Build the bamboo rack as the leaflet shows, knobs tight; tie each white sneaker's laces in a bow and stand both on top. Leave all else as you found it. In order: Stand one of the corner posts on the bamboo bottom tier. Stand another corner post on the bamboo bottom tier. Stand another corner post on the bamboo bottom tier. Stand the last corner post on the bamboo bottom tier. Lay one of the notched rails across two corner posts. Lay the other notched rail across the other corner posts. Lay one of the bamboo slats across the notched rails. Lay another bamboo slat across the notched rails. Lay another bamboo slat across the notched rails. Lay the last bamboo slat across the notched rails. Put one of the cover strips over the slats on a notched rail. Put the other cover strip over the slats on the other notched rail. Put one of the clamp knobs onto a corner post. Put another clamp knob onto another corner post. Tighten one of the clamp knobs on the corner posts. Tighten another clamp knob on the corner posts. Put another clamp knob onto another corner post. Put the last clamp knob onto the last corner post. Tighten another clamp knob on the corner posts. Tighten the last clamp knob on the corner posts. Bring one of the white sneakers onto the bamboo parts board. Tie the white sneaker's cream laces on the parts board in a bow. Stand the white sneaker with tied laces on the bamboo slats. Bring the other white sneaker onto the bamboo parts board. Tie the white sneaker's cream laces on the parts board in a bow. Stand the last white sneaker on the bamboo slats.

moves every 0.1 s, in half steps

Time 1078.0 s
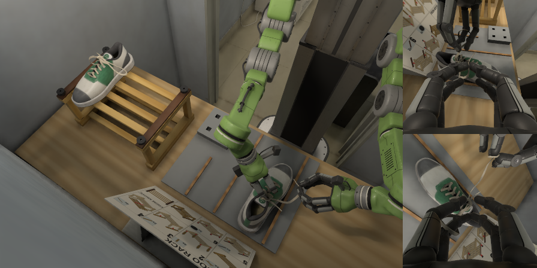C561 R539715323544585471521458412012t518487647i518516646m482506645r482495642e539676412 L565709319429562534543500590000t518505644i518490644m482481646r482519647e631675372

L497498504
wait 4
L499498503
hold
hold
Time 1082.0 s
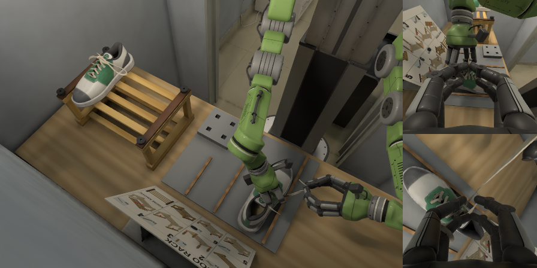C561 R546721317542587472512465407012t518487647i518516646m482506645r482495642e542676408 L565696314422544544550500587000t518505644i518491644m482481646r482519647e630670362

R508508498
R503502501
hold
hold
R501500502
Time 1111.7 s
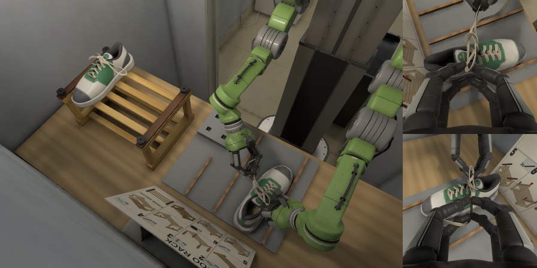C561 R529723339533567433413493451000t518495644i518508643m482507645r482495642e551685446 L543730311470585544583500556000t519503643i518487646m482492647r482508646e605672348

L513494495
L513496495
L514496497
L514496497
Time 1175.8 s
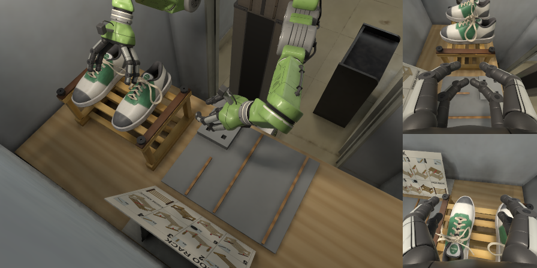C561 R424664395472571435409500541114t518435647i518565647m482565647r482435647e476665488 L495674366435562544555500583033t518525647i518475646m482492647r482508646e559650411

R517498489 B498490500
R515500490 B498490500
R515500490 B498490500
R513498491 B498491500
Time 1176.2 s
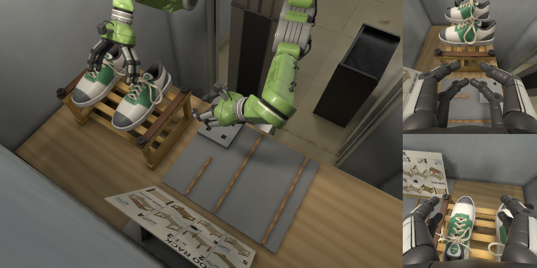C561 R424664395471571435409500540114t518435647i518565647m482565647r482435647e474665490 L492674368435562544555500583033t518525647i518475646m482492647r482508646e556650414

R512498492 B498492500
R513498491 B498492499
R514498493 B498493500
R511500494 B499494500
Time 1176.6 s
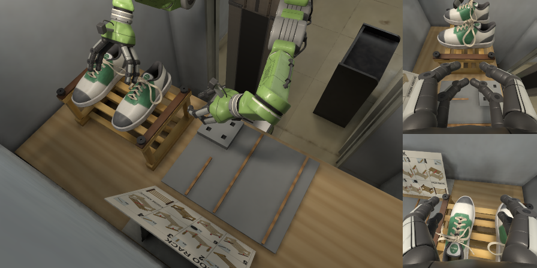C561 R424664395471571435409500541114t518435647i518565647m482565647r482435647e472665491 L490674371435562544556500583033t518525647i518475646m482492647r482508646e554650416

R509500495 B499495500
R509498495 B499495500
R507498496 B499496500
B500497500
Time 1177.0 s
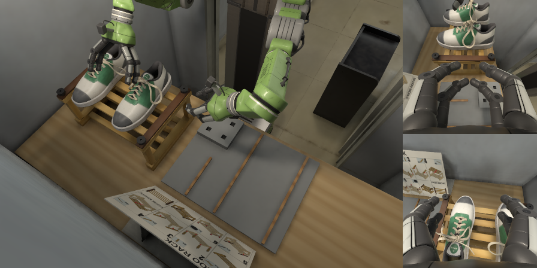C561 R424664395471571435409500541114t518435647i518565647m482565647r482435647e471665492 L488674372435562544556500583033t518525647i518475646m482492647r482508646e552650418

R503500501
hold
R503498501
hold
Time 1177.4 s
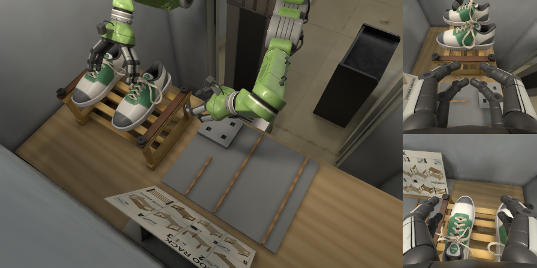C561 R424664395471571435409500541114t518435647i518565647m482565647r482435647e470665492 L488674373435562544556500583033t518525647i518475646m482492647r482508646e552650418

hold
hold
hold
hold
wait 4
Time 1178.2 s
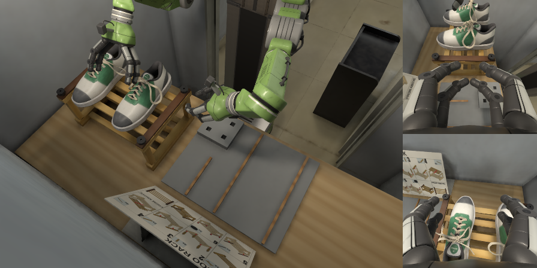C561 R424664395471571435409500541114t518435647i518565647m482565647r482435647e471665492 L488674373435562544556500583033t518525647i518475646m482492647r482508646e552650418

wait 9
Rt500502500i500497500m500497500r500503500
Rt500514502i500487502m500486502r500514502
Rt500526504i500484503m500484503r500516503
Rt500526503i500484502m500484502r500516502
Rt500526500i500484501m500484501r500516501
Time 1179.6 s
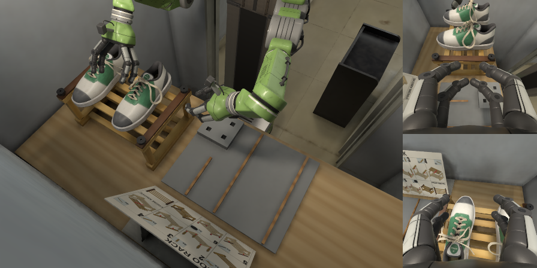C561 R424664395471571435409500541076t518459650i518550649m482550649r482450649e471665492 L488674373435562544556500583033t518525647i518475646m482492647r482508646e552650418

Rt500525497i500484500m500484500r500516500
Rt500522496i500484499m500484499r500516499
Ri500484498m500486499r500514499
Rt500505499i500486498m500487499r500513499
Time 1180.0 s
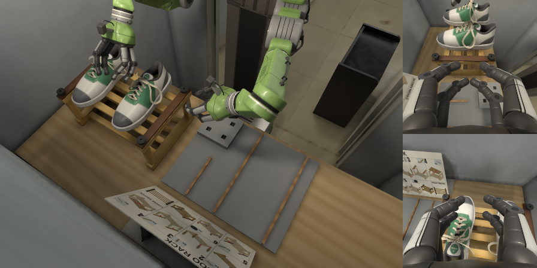C561 R424664395471571435409500541029t518486647i518531648m482532648r482469648e471665492 L488674373435562544556500583033t518525647i518475646m482492647r482508646e552650418

Rt500501500i500488499m500489500r500511500
Ri500489499m500489499r500511499
Ri500491499m500489499r500511499
Rm500490498r500510498
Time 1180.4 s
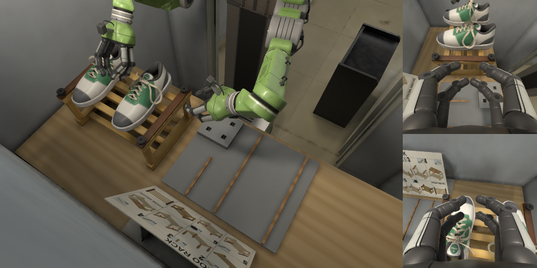C561 R424664395471571435409500541016t518487647i518519647m482520648r482480648e471665492 L488674373435562544556500583033t518525647i518475646m482492647r482508646e552650418

Rm500493499r500507499
hold
R499498503
hold
hold
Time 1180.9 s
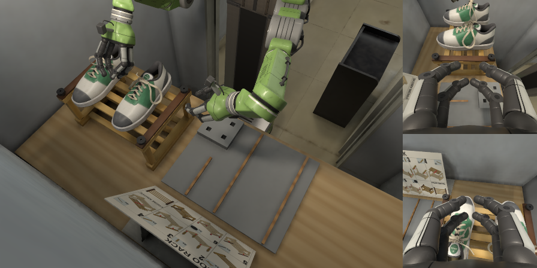C561 R424664395471571435409500541012t518487647i518515647m482512647r482489647e470665492 L488674373435562544556500583033t518525647i518475646m482492647r482508646e552650418

hold
Lt500490500i500510501
hold
Li500510500
hold
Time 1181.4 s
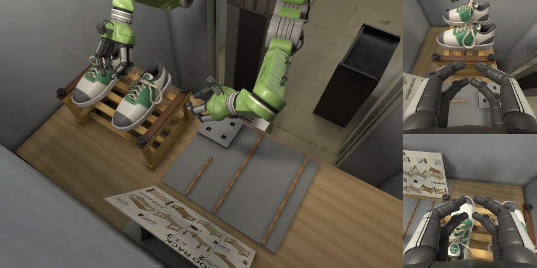C561 R424664395471571435409500541012t518487647i518515647m482511647r482489647e470665492 L488674373435562544556500583015t518515647i518484647m482492647r482508646e552650418

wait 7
L500498504
hold
hold
L499498503
hold
R500500504500498500500 L500498504
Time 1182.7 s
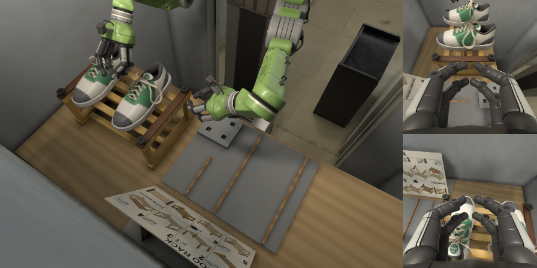C561 R424664395471571435409500541012t518487647i518515647m482511647r482489647e470665492 L488674373435562544556500583012t518515647i518487647m482492647r482508646e552650418

R499502507505486504500 L496500509
R498506510508472507500 L489502513499500498500
R497508513509464509500 L485502515
R496508513510464511500 L485500515
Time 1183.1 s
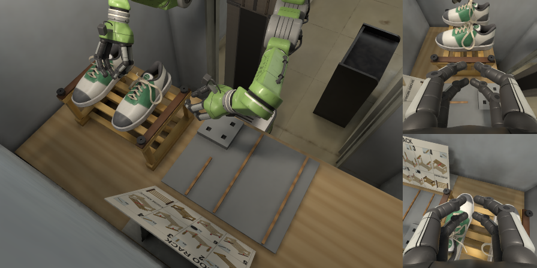C561 R424665397479573435403495525012t518487647i518515647m482511647r482489647e469664492 L486675374435563544556500583012t518515647i518487647m482492647r482508646e551651419

R497508513510464511500 L485502515499500498500
R497506511510464511500 L484502517
R497508511510464511500 L482502518497500499500
R499506512509464509500 L479502520496500497500
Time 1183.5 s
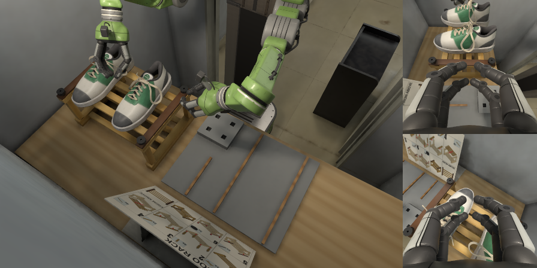C561 R424667399490576436401486498012t518487647i518515647m482511647r482489647e465663492 L482675377436564543556500583012t518515647i518487647m482492647r482508646e550653421

R499508512511464508500 L478504523
R497506511512464510500 L478504523499500498500
R497506511509464509500 L477506521499500498500
R498508510507464510500 L477502521499500498500
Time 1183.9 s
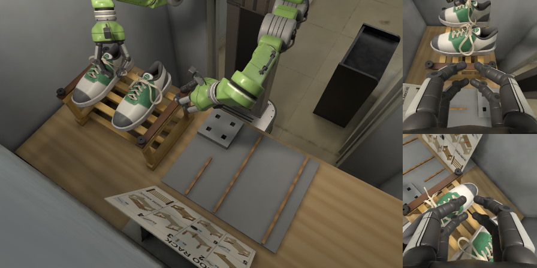C561 R423669401502581441406481471012t518487647i518515647m482511647r482489647e462660490 L477677382437565542556500583012t518515647i518487647m482492647r482508646e548655424

R499508512506464508500 L479504520498500496500
R499508512504464507500 L480504522
R499506512502462508500 L478502523497500499500
R498508510501462506500 L478502523497500499500
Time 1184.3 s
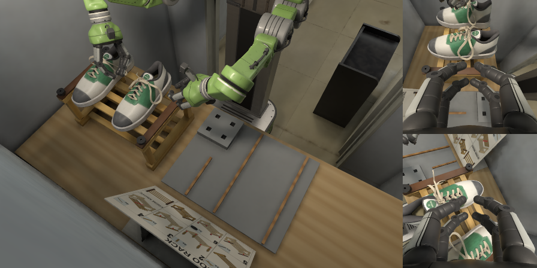C561 R423671402511583445417477449012t518487647i518515647m482511647r482489647e458658488 L473678385438567542556500583012t518515647i518487647m482492647r482508646e546656426

R498508510500462504500 L479504520498500496500
R498508510500462504500 L477504521
R497508511498462505500 L477504521499500498500
R499508512498462505500 L479504520497500499500
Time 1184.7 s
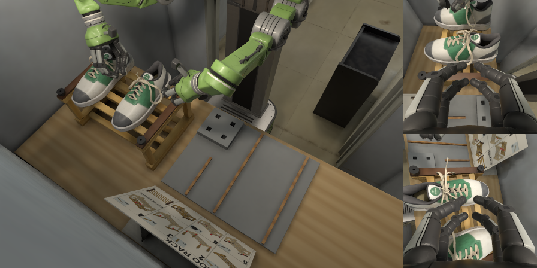C561 R423673404522584450436474428012t518487647i518515647m482511647r482489647e454655487 L468679389440568541556500583012t518515647i518487647m482492647r482508646e544657428

R501508511497462504500 L482502518497500499500
R499506512499462503500 L484502517499500498500
R498508510500462504500 L486502516499500498500
R500508509498462505500 L487502514
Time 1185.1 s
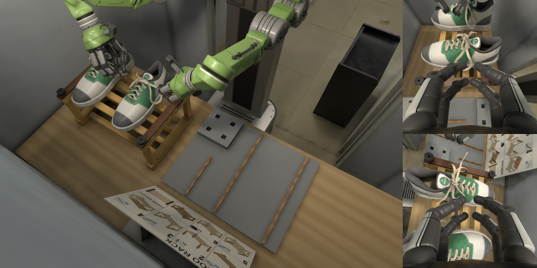C561 R423675407534584458462471412012t518487647i518515647m482511647r482489647e451652485 L464680393441570540556500583012t518515647i518487647m482492647r482508646e543658430

R500508509498462505500 L487502514499498498500
R500506509498466505500 L489502513
R501504506499478503500
R502500504
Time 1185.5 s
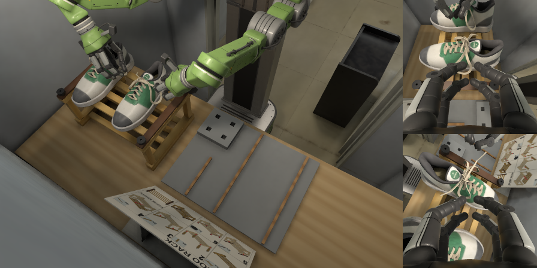C561 R422677408541585466485469406012t518487647i518515647m482511647r482489647e448649482 L461681395441571539555500583012t518515647i518487647m482492647r482508646e542659431

L504498503
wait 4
R503498501
L503498501
hold
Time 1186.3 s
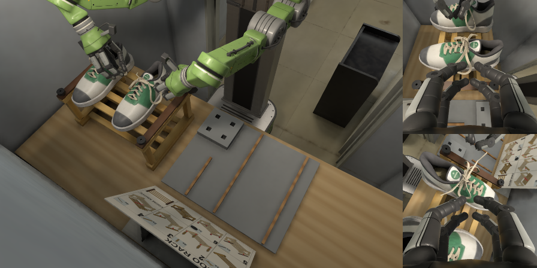C561 R423677408541585466485470406012t518487647i518515647m482511647r482489647e448649482 L461680395441571539555500583012t518515647i518487647m482492647r482508646e542659431

R504498503
hold
R504502500498494501500 L501504502
R504508495494484501500 L497514504
R505514493492478502500 L497522506
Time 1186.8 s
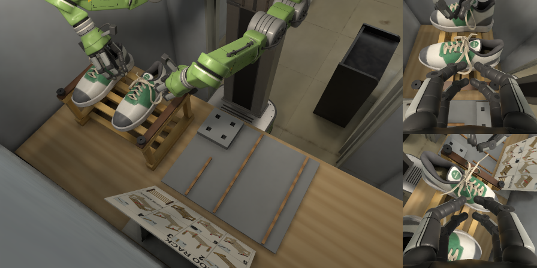C561 R423678408542584467490468406012t518487647i518515647m482511647r482489647e447649481 L461682396441571539555500584012t518515647i518487647m482492647r482508646e542659431

R507516492492476502500 L494524505
R509516491492476502500 L494522505
R510518493494480501500 L493520508
R512520494496486500500e498500492 L491520509
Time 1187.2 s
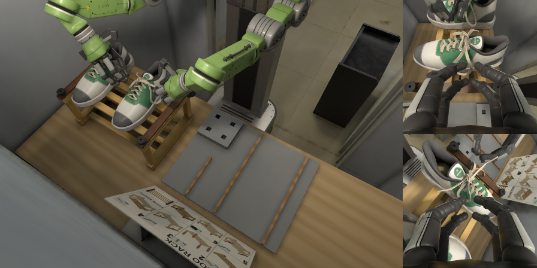C561 R424681406546583469505463407012t518487647i518515647m482511647r482489647e446651479 L459686396441571539555500583012t518515647i518487647m482492647r482508646e541662432

R512520494498492501500 L489516510
R515520494498496501500 L488516511
R515520494 L489518513
R512516496 L491512509498500501500
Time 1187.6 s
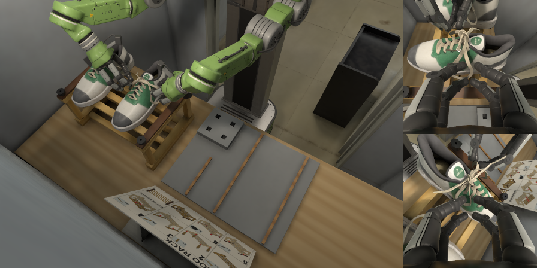C561 R427686404548583471510462408012t518487647i518515647m482511647r482489647e447653478 L456691399441571539555500583012t518515647i518487647m482492647r482508646e540664433

hold
hold
L501498502500500500500
hold
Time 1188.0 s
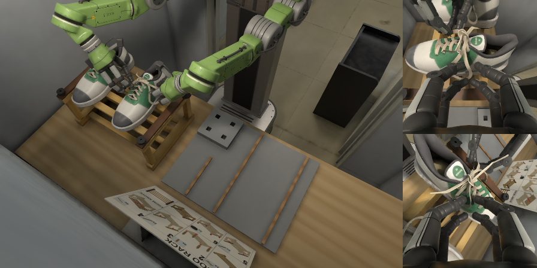C561 R427687403548583471510462408012t518487647i518515647m482511647r482489647e447653478 L455692399441571539555500583012t518515647i518487647m482492647r482508646e540664433

hold
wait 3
R504500500 L501498502
R504502500 L499500503
R504502500
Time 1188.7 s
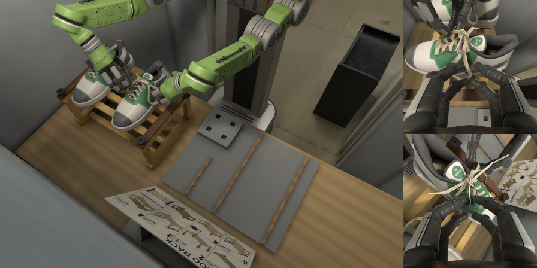C561 R428688403548583471510462408012t518487647i518515647m482511647r482489647e448654478 L455692399441571539555500583012t518515647i518487647m482492647r482508646e540664433

hold
hold
L503498501
Lt500490498i500509497
Lt500481493i500516493
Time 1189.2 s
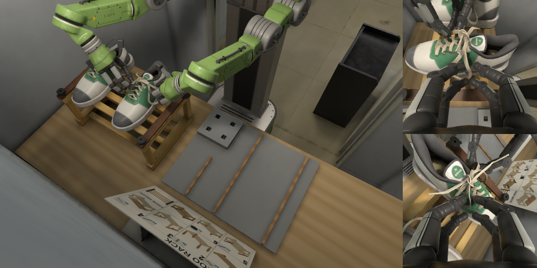C561 R428688403548583471510462408012t518487647i518515647m482511647r482489647e448654478 L455692399441571539555500583003t518509646i518491645m482492647r482508646e540664433

hold
Li500510494
hold
Li500511494
Li500511494
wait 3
Rt500517493i500485494
hold
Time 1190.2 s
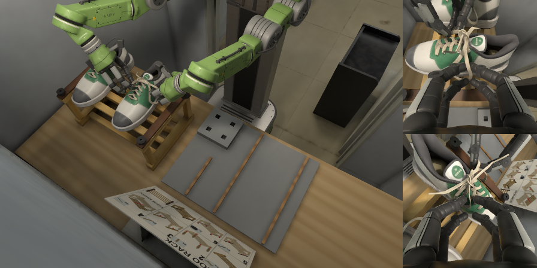C561 R428688403548583471510462408005t518491645i518512646m482511647r482489647e448654478 L455692399441571539555500583000t518504644i518493644m482492647r482508646e540664433

Ri500486493
Ri500487493
hold
Ri500486493
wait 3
Lt500511502i500491503
hold
hold
